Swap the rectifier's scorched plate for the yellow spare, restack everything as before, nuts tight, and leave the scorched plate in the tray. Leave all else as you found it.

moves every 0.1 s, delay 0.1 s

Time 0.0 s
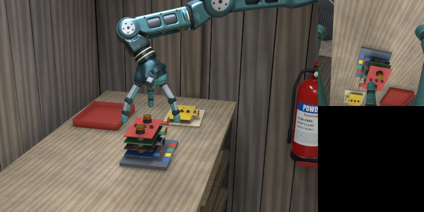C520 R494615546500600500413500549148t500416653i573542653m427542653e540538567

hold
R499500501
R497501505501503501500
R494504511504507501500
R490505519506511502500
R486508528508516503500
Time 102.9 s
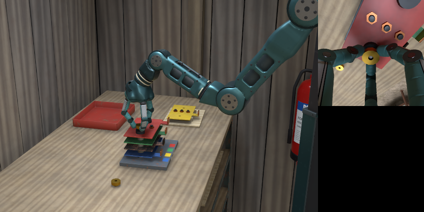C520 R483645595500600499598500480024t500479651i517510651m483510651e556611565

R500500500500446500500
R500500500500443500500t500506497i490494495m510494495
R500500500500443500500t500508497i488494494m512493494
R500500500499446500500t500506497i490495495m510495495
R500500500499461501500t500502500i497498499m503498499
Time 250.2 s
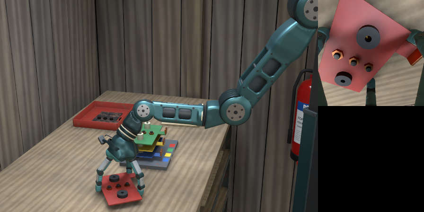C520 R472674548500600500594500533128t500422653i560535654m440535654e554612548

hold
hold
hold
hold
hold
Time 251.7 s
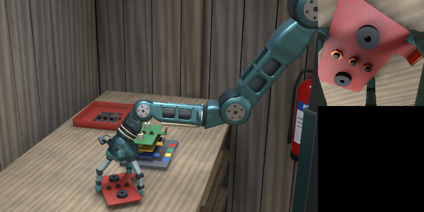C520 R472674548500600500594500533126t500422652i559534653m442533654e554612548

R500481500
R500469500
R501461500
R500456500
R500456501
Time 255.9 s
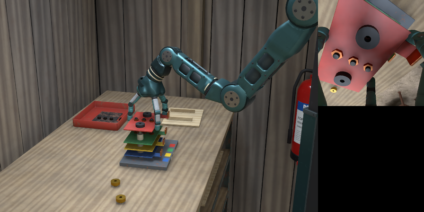C520 R493647611500600500598500479126t500422652i559534653m442533654e561611572

R500504500i494494501
R500503500i494494501
R500503500i494494501
R501504499i494494501
R501504499i494494501
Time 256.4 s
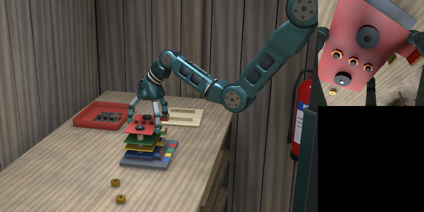C520 R493649611500600500598500479126t500422652i559534653m442533654e562612572

R500504500i494494501
R500504500i494494501
R500505500t500508502i495496501m504497501
Rt500503500i498499500m501499500
Rt500499500i501500500m499500500
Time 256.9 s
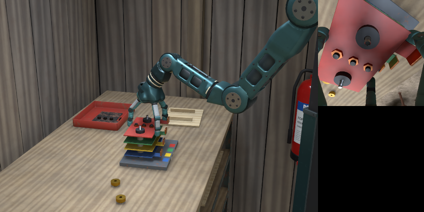C520 R493652611500600500598500479126t500422652i559534653m442533654e562612571

Rt500499500i501501500m499501500
R500500500t500499500i502501500m498501500
Rt500498500i502501500m498501500
Rt500496500i506504500m493504500
Rt500494500i512507499m487508499
Rt500497501i510506499
Rt500500501
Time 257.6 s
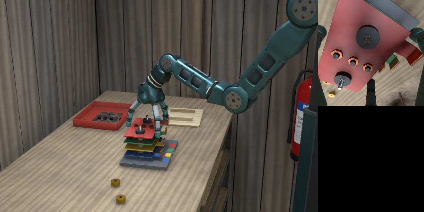C520 R493652611500600500598500479143t500415651i567539653m433539654e562612571

hold
hold
Rt500501500
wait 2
R500491500
R501481499t500503500i497498500m503498500
R500470499t500509500i493496500m508496500
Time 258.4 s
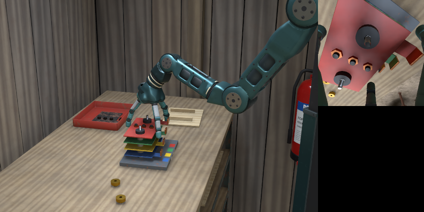C520 R493651611500600500598500479148t500416652i573542652m427542653e562612571

R500465498t500512500i490494500m510494500
R498468492500498500500t500510500i490494500m509495500
R496477484500496500500t500507500i490494500m509495500
R493487475500494500500t500505500i490494500m509495500
R492495470500493500500t500505500i490494500m509495500
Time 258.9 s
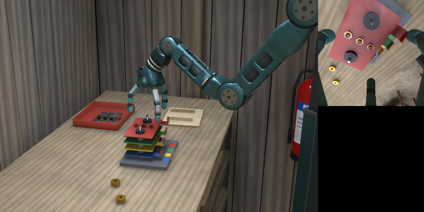C520 R492636608499600500598501481123t500430653i560535653m439535653e558610572

R492500468500492499500t500506500i490494500m509495500
R492500468500492499500t500507500i490494500m509495500
R492500468500492500500t500508500i490494500m509495500
R492500468500492500500t500508500i490494500m509495500
R492500468499492500500t500509500i490494500m510494500
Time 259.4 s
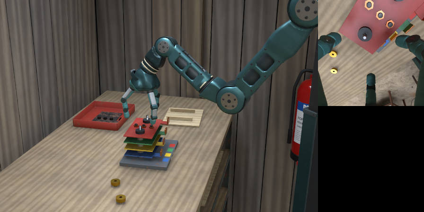C520 R488635591500600501600500495094t500440653i545526653m453527653e557611566

R492500468499493500500t500509500i490494500m510494500
R492500468500493500500t500508500i489494500m511494500
R492500468500492500500t500510500i489494500m511494500
R491500469500492500500t500512500i495497500m511494500
R491500469500493500500t500512500i495497500m506497500
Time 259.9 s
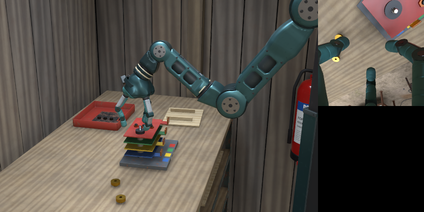C520 R483635574500600500600500509062t500453653i529517653m468519653e555611559

R492500468500493500500t500513500m505497500
R492500468499492500500t500502499i496498499m504498499
R492500468499492500500t500504498i492496497m508495497
R492500468500492501500t500505500i499500500m500500499
R492500468500492501500t500504500i498499500m502499499
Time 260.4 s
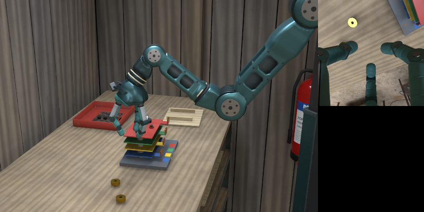C520 R479635558500600500597500523041t500466652i523513652m477513652e552610553

R492500468500493500500t500505499i495497498m505497498
R492501469499493500500t500501500i502501500m498501501
R491502469499492500500i504502501
R492507470500493500500m495503502
R493513472500493500500
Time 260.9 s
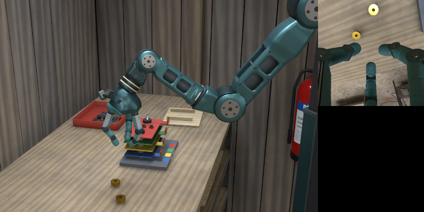C520 R474635541500600500593500537036t500472652i522512651m478513652e549609546

R494521476500494500500
R495528481500495500500
R497534488
R499537493499499501500
R500538497
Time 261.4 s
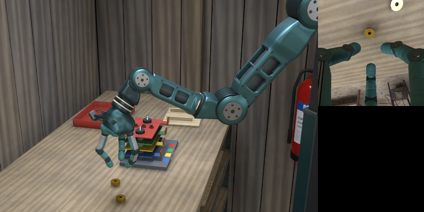C520 R471647529501600501589499545039t500471652i524514652m476514653e550609541

R500537499
R500530500
R500522501
R500511501
R500503500
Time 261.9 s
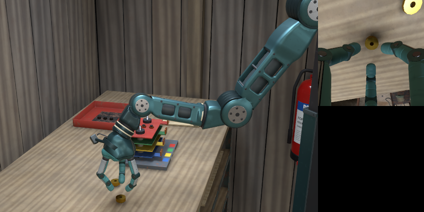C520 R471664528500600500589500546039t500472652i524514652m476514653e553611541

hold
hold
R500506501
R500513502
R500516501
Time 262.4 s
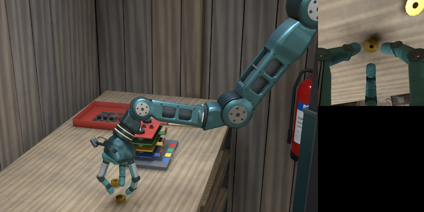C520 R471667529500600500589500546039t500472652i524514652m476514653e553611541

R500516500
R500514500
R500510500
R500505500
R500502500
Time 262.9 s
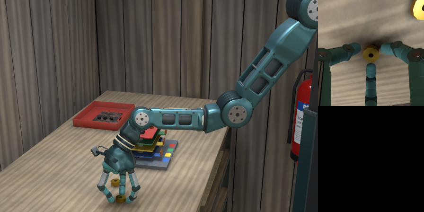C520 R471674529500600500589500545039t500472652i524514652m476514653e553611542

hold
Rt500502500i498499500m503499500
Rt500504500i496498500m504497500
Rt500504500
Rt500504500i496498500m505497500
Rt500504500i496498500
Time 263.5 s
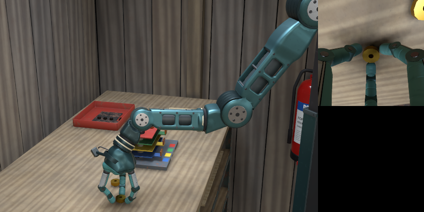C520 R471674529500600500589500545033t500475652i521512652m479512653e553611542

Rt500504500
Rt500502500i497498499m503498499
Rt500504498i493496496m508496496
Rt500508496i489494494m512493494
Ri489494494m512493494
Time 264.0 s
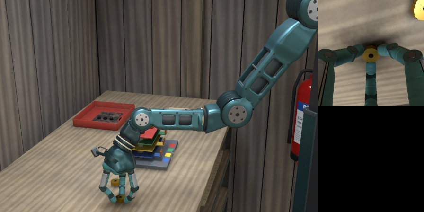C520 R471674529500600500589500546025t500479652i518510652m483510652e553611542

Ri489494495
hold
Rt500508497
Ri488493495m512493494
Ri488493494
R500498500
R500490500t500508496
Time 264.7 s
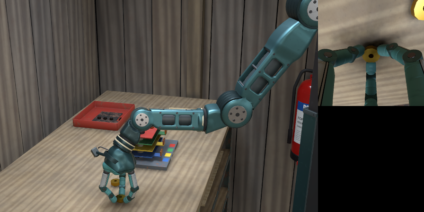C520 R471674529500600500589500545024t500479652i518510652m483510652e553611542

R500480500
R500468500
R501459500
R500455500
R500455501
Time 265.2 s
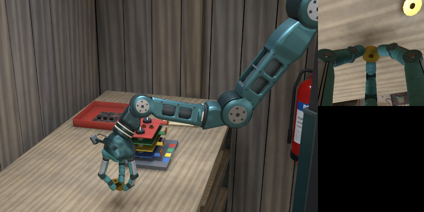C520 R471662529499600500589501545024t500479651i518510652m483510652e553611542

R501456505500499499500
R503458512500497499500
R504463523500493500500
R506470535500490500500
R508482546500487499500
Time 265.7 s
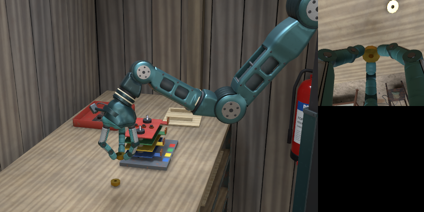C520 R472639534499600500587501550024t500479651i518510652m483510652e549608544

R510493553500485499500
R510499556500484499500
R510500556500484500500
R510500556500485500500
R510500556501485500500
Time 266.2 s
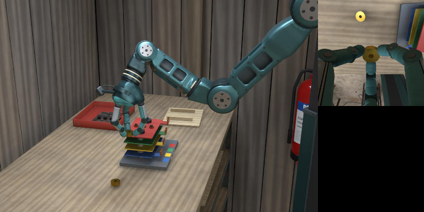C520 R477635561499600500570501571024t500479651i518510652m483510652e547606559

R510500555501484500500
R510500553500485500500
R509501546500487499500
R507504536500490499500
R504510522501494500500
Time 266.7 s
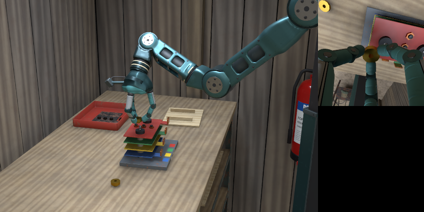C520 R482635589500600500549501587024t500479651i518510652m483510652e546599575

R502514510501497500500
R500510502
hold
hold
hold
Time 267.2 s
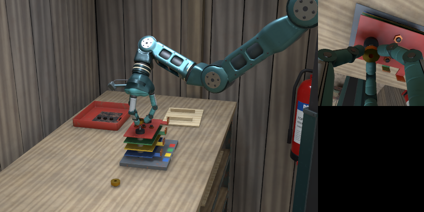C520 R483640595500600500543500590024t500479651i518510652m483510652e546598578

hold
R501502500
R501504500
R501504500
R500504500
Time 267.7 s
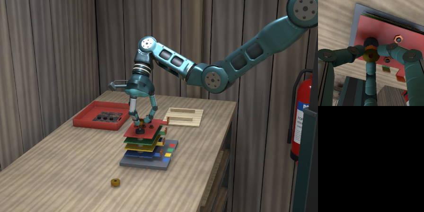C520 R484640595500600500544500590024t500479651i518510652m483510652e546598578

R500504500
R500504500
R500504500
R500504500
R500505499
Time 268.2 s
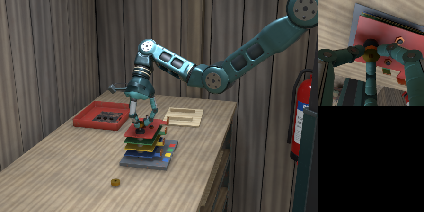C520 R484643595500600500544500590024t500479651i518510652m483510652e547598578

R500505499
hold
R500500500i488492494m512494494
Rm512494494
Rm512494494
Rm512494494
hold
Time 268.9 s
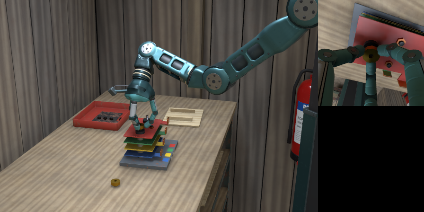C520 R484644595500600500544500590023t500480651i518510652m483510652e547599577

hold
R500501499
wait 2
R499501500500522500500t500508497i486491493m514493493
R500501500500544500500t500509496i485491492m515493492
R500501499500555500500m515492492
R500501499500555500500t500510496m515492492
R500501500500554501500
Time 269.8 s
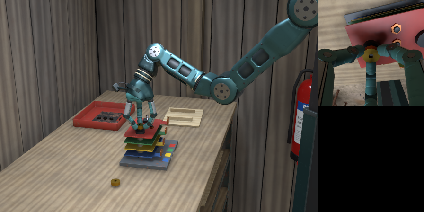C520 R484644595501600500587499549023t500480651i518510652m484509652e552605573

R500501500500550501500
R500500500500538501500
R500500500500524500500t500507497i489493494m511494495
R500501500500514500500t500503499i496497498m504498498
R500501500501507500500t500499500i501500500m499500500
